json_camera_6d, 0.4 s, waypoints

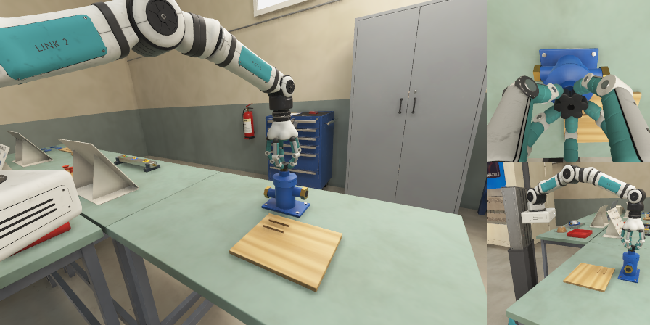R 138 4 784, 9 95 29, -2 29 -96, 34, tips 0 -25 145, 26 -13 146, 20 20 146, -9 19 144, -19 -2 145. Base. Camera 418, -8 -95 -30
{"arm": {"position": [0.138, 0.004, 0.784], "rotation": [0.996, -0.079, -0.043, -0.018, 0.294, -0.956], "gripper": 0.034, "thumb": [0.000, -0.025, 0.145], "index": [0.026, -0.013, 0.146], "middle": [0.020, 0.020, 0.146], "ring": [-0.009, 0.019, 0.144], "little": [-0.019, -0.002, 0.145]}, "base": [0.000, 0.000, 0.000]}

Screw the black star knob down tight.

{"arm": {"position": [0.141, 0.002, 0.783], "rotation": [0.996, -0.071, -0.062, -0.038, 0.296, -0.954], "gripper": 0.035, "thumb": [0.000, -0.027, 0.145], "index": [0.026, -0.014, 0.146], "middle": [0.021, 0.020, 0.146], "ring": [-0.009, 0.020, 0.144], "little": [-0.020, -0.001, 0.145]}, "base": [0.000, 0.000, 0.000]}
